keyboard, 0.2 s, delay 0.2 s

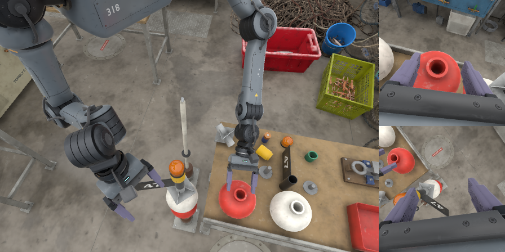R -121 551 118, 33 90 -27, -64 0 -77, 94. L 177 799 205, -10 56 -82, -99 0 12, 78. Base. Camera 1808, -1 86 51, 100 1 0

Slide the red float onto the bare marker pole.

L> d2 f12 s8 q1
